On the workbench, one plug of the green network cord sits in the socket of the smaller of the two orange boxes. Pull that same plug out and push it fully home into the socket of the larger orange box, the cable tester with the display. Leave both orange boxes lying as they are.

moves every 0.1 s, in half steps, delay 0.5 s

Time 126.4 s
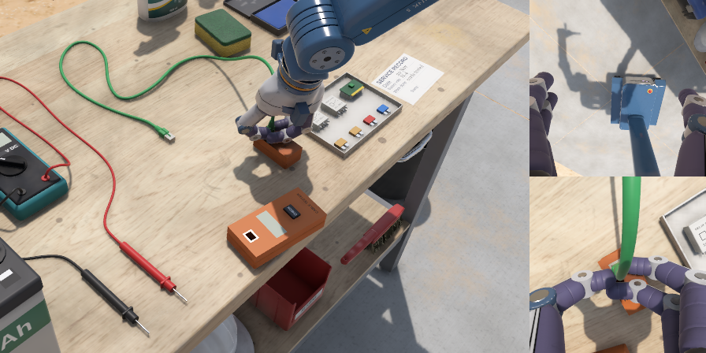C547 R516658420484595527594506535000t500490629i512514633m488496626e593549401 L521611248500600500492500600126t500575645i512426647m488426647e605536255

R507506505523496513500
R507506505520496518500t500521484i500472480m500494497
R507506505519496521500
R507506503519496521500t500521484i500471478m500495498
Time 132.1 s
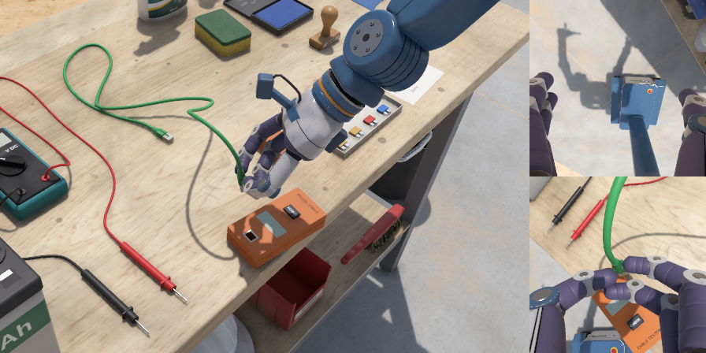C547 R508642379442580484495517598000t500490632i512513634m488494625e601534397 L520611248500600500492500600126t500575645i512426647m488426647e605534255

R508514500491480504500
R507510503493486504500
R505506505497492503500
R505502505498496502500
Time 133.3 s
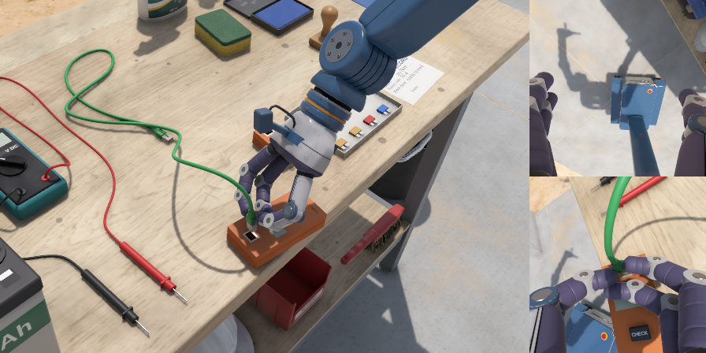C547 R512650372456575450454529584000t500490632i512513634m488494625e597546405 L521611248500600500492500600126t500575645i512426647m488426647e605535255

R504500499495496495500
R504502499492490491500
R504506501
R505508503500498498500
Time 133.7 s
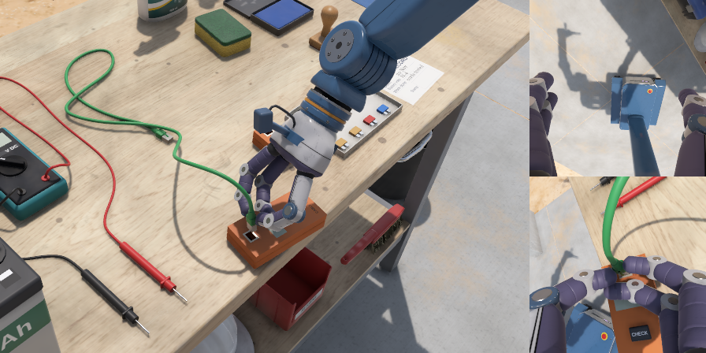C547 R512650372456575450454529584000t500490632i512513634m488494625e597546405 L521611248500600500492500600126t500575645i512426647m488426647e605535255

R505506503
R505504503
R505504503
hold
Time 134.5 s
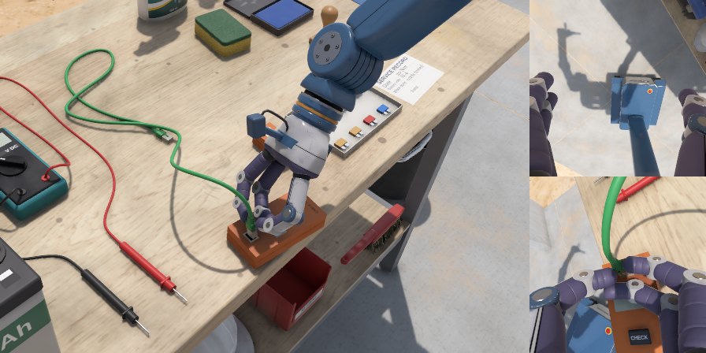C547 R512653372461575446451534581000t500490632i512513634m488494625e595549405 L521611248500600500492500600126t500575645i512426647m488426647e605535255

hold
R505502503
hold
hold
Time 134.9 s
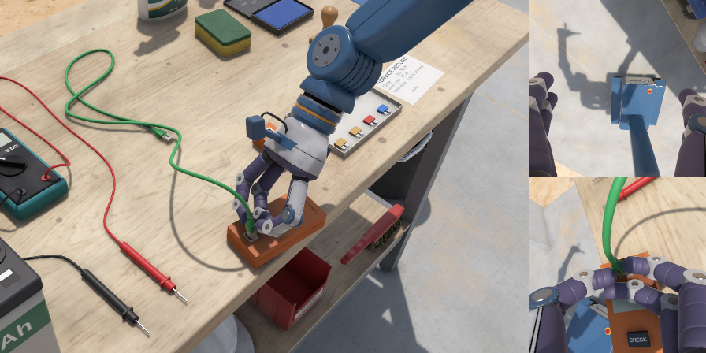C547 R512653372461575446451534581000t500490632i512513634m488494625e594549404 L521611248500600500492500600126t500575645i512426647m488426647e605535255

hold
R505498503
R505496503500502500500
hold
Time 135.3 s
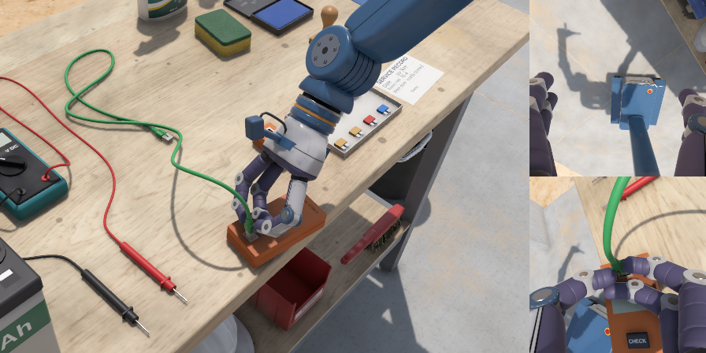C547 R511653372461574446451534581000t500490632i512513634m488494625e594549404 L521611248500600500492500600126t500575645i512426647m488426647e605535255

hold
hold
R505498503
R505500503
R505502503
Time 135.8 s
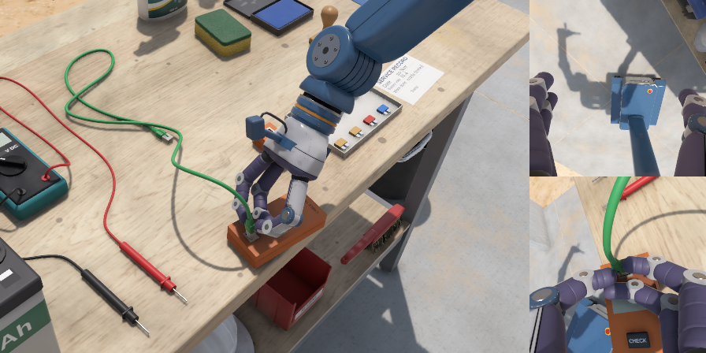C547 R512653372461575446452534581000t500490632i512513634m488494625e594549404 L521611248500600500492500600126t500575645i512426647m488426647e605536255

hold
R505502503
hold
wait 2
R503500503502498500500
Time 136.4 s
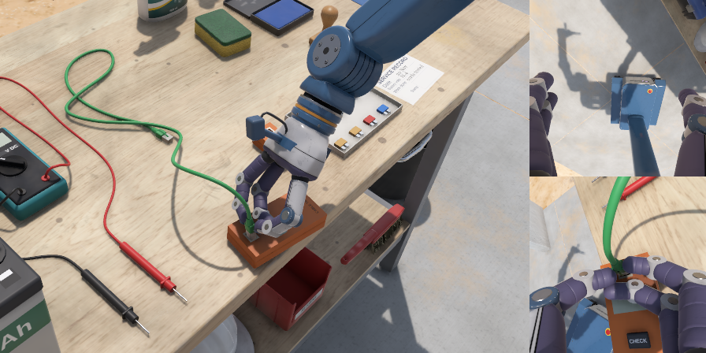C547 R512653372461574446452534581000t500490632i512513634m488494625e594549404 L521611248500600500492500600126t500575645i512426647m488426647e605535255

R503498503502494500500
R503496503502492500500
R505496505502494500500
R505496503500496500500
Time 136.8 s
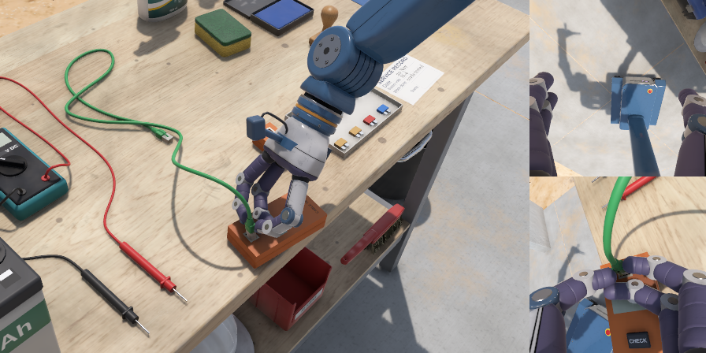C547 R512653372461574446452534581000t500490632i512513634m488494625e594549404 L521611248500600500492500600126t500575645i512426647m488426647e605535255

R503498503
hold
R505500503
R505502503
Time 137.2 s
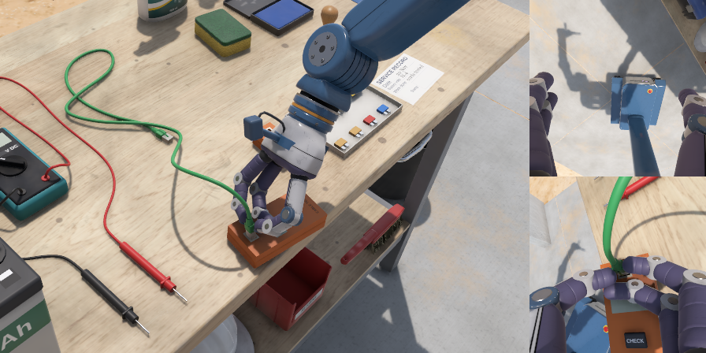C547 R512653372464575445448533579000t500490632i512513634m488494625e594550404 L520611248500600500492500600126t500575645i512426647m488426647e605536255

R505502503
hold
R505500503
hold
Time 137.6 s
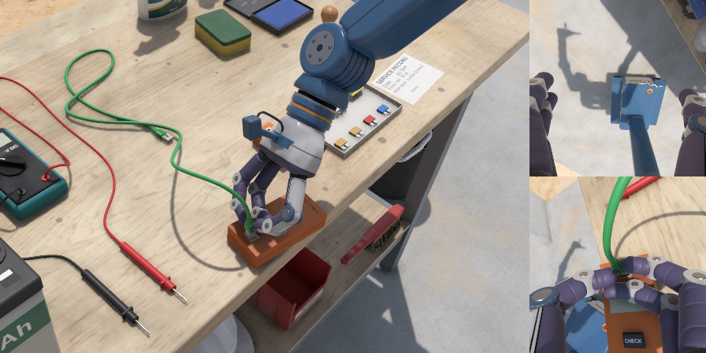C547 R511653372464575444447533578000t500490632i512513634m488494625e594550404 L521611248500600500492500600126t500575645i512426647m488426647e605535255

hold
R504502501506500501500
R504504501512500499500
R504506501516500497500
R504506501519500492500
R504506501520500490500
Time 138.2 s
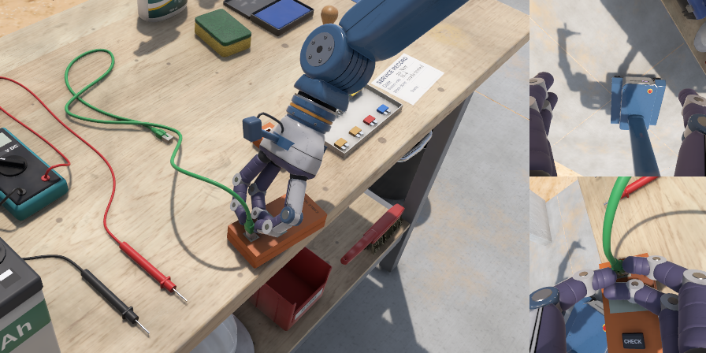C547 R511654372464575444448533578000t500490632i512513634m488494625e594551404 L521611248500600500492500600126t500575645i512426647m488426647e605535255

R504506501520498490500
R504508501520498490500
R505510503520500490500
R505514503515500495500
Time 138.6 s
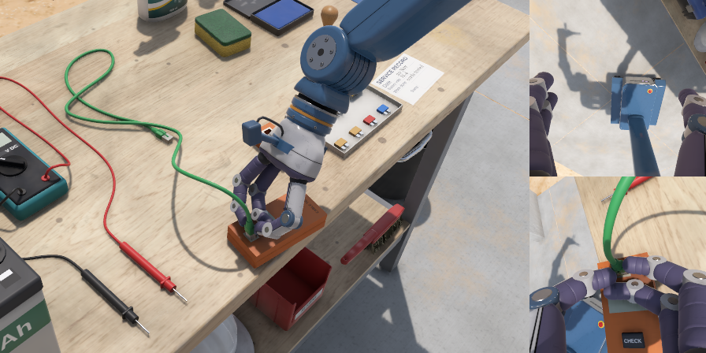C547 R512655372466580451448527581000t500490632i512513633m488493625e593549400 L521611248500600500492500600126t500575645i512426647m488426647e605535255

R505516503
R505520505500500502500
R505522505497502503500
R505522505495502503500
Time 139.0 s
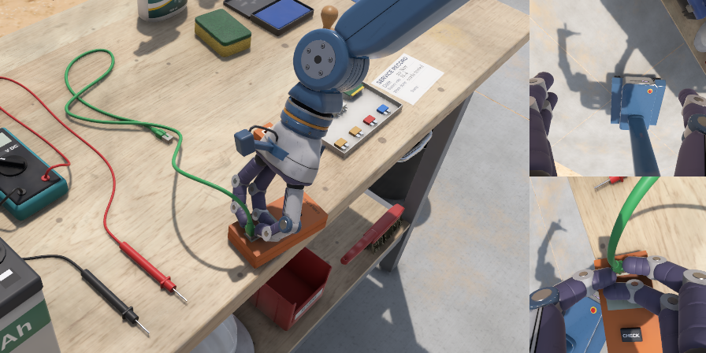C547 R512655372471587461448520583000t500490632i512513633m488493625e592547395 L521611248500600500492500600126t500575645i512426647m488426647e605535255

R505520505495500503500
Rt500525478i500474485
hold
hold
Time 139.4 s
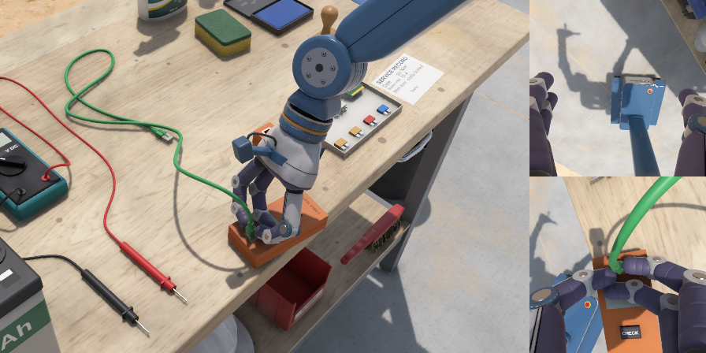C547 R512656372471589466448516584000t500490632i512512632m488493625e592547394 L521611248500600500492500600126t500575645i512426647m488426647e605536255

R503512503
R505504503t500520484i500479489m500495496
R504500501507502494500t500507495i500492497m500498499
R504498501512502491500t500499500i500501500m500501500
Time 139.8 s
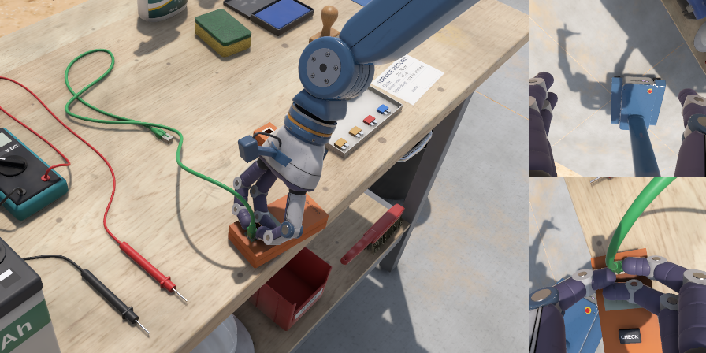C547 R512657372469587463448517583000t500490632i512512632m488493625e592547395 L521611248500600500492500600126t500575645i512426647m488426647e605536255

R504496501520502488500t500497500i500503500m500503500
R502496502525500484500t500494500i500505500m500505500
R502496502525500484500t500486500i500516498m500521503
R504494501523502485500m500526505
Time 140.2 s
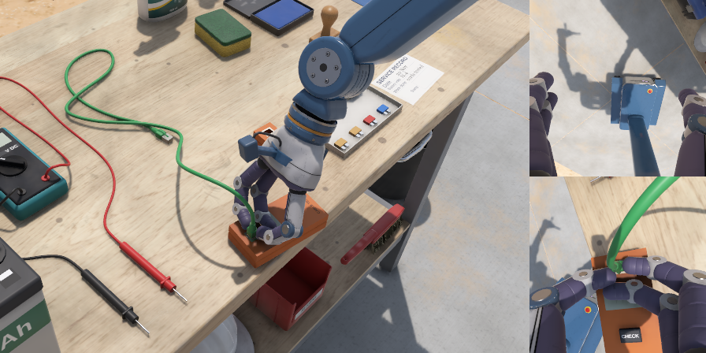C547 R512657373470589465448516584000t500489632i512512633m488493625e592546395 L521611248500600500492500600126t500575645i512426647m488426647e605536255

R504492501516502490500t500491499i500506498m500522505
R505492503509502496500t500500498i500496500m500510503
R505486503t500493498i500504500m500514502
R505478503
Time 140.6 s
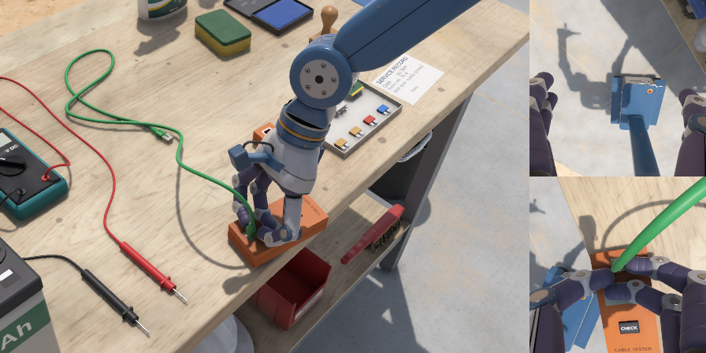C547 R513656373478595477449509586002t500487631i512516633m488495624e591545389 L521611248500600500492500600126t500575645i512426647m488426647e605536255

R507466505
R509456506t500497500
R512442508
R514436509
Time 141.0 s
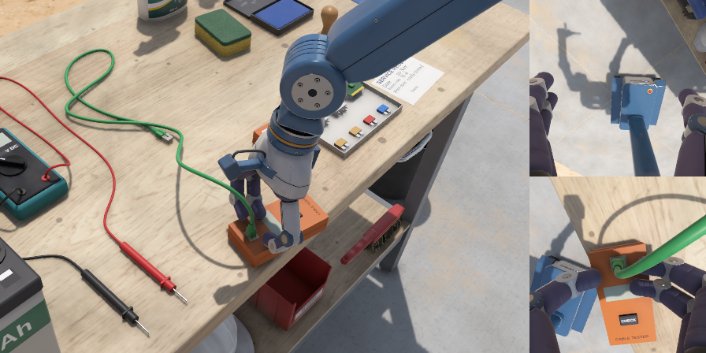C547 R513655373484598487451503587031t500475630i512524631m488521630e590545382 L521611248500600500492500600126t500575645i512426647m488426647e605535255

R515432511
R517432513
R517440511
R514452509
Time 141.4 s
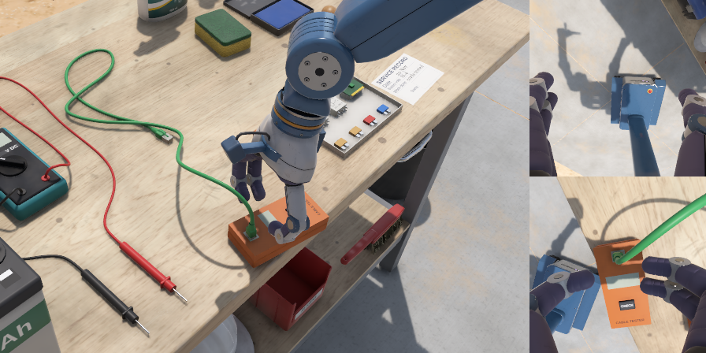C547 R514646374483598487451503587045t500469630i512531631m488530631e594539384 L520611248500600500492500600126t500575645i512426647m488426647e605536255

R509472506
hold
hold
hold
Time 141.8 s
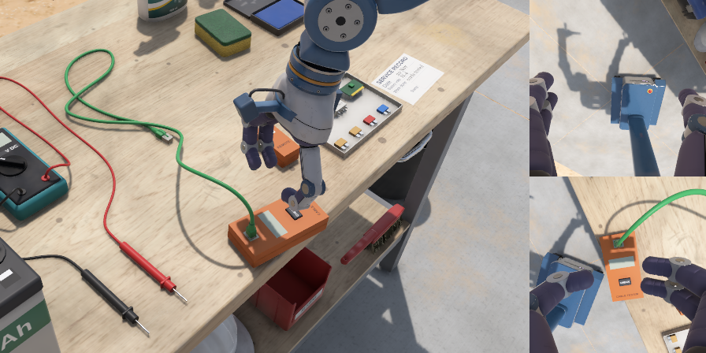C547 R516634376483598487450503587045t500468630i512531631m488530631e599534386 L521611248500600500492500600126t500575645i512426647m488426647e605536255

hold
hold
hold
R505498503
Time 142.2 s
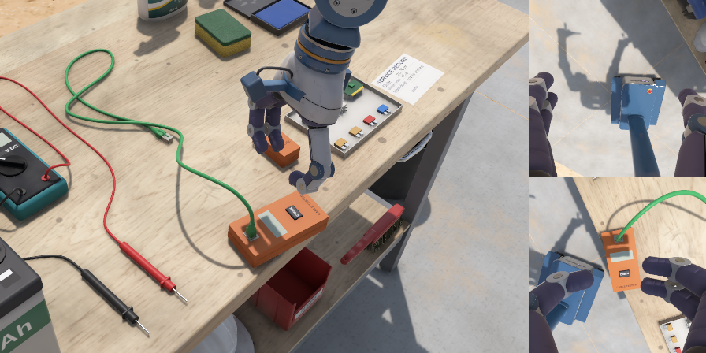C547 R517629376483598487451503587045t500468630i512531631m488530631e602531387 L521611248500600500492500600126t500575645i512426647m488426647e605536255

hold
hold
hold
hold
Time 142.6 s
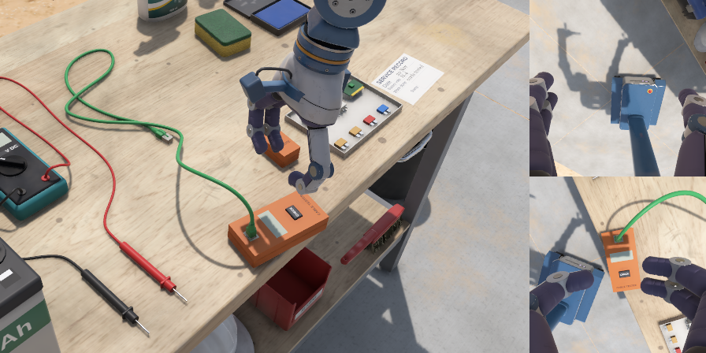C547 R517629376483598487451503587045t500468630i512531631m488530631e602531387 L521611248500600500492500600126t500575645i512426647m488426647e605535255

hold
hold
hold
hold
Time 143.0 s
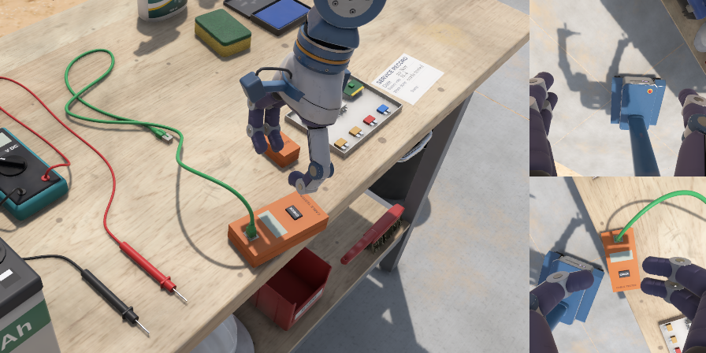C547 R517629376484598487451503587045t500468630i512531631m488530631e602531387 L520611248500600500492500600126t500575645i512426647m488426647e605535255

done
